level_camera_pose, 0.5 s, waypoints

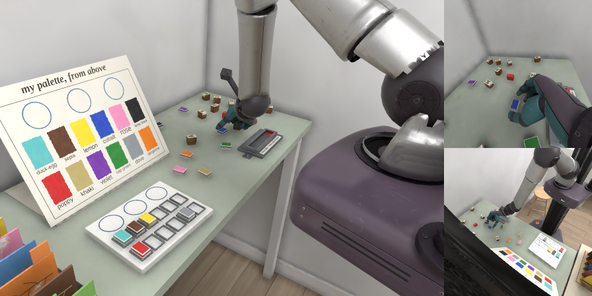R 39 453 925, -54 76 37, 57 0 82, 25, tips 15 19 125, 15 75 125, 7 43 74, -10 41 66, -22 39 60. Base. Camera 496, 3 50 86, 100 -6 0
R510613481446576537557500582025t500500500i500500500m500500500r500500500l500500500 B500500500

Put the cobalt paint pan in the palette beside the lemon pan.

R510616482446575537557500582025i500499500m500500499r500500499
